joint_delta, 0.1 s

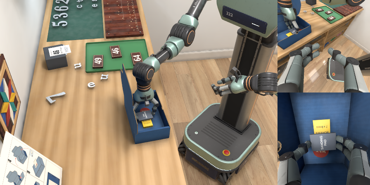R joints 50 -9 43 0 -89 40, 667 -123 854, 7 10 -99, 83 -55 0, 65, tips 0 -42 145, 12 39 147, -12 40 147. L joints 13 14 117 74 -105 44, 435 94 1017, 0 -82 -57, -99 -8 11, 22, tips 0 20 145, 12 -19 147, -12 -19 146. Torso joints 728. Base. Camera 1411 553 1957, -52 -50 -69, -69 72 0

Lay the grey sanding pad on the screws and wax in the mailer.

R498502502501500499485t500510499i500491499m500493500 L500500500500500500501t500500500i500499500m500500500 B500500500
